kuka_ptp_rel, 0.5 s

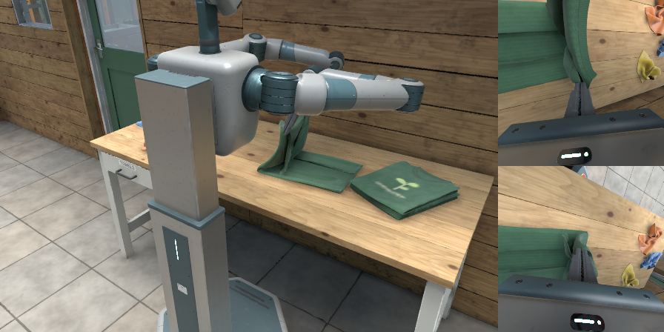R joints 80 41 -87 135 83 -69 89, 419 -54 1018, -3 41 -91, -6 91 41, 2. L joints 93 -8 -104 59 91 -102 70, 656 -34 1019, -3 40 -91, -7 91 41, 2. Torso joints 784. Base. Camera -851 -822 1648, 70 53 -47, 59 -81 -3

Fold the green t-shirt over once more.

R: PTP_REL {A1 0.00, A2 -0.42, A3 0.01, A4 -0.17, A5 -0.10, A6 -0.03, A7 0.26}
R: GRIP(1.3)
L: PTP_REL {A1 0.02, A2 0.43, A3 0.01, A4 0.57, A5 -0.06, A6 0.02, A7 0.15}
L: GRIP(0.0)
SET_base({forward 0.0, left -2.0, turn_left -0.02})
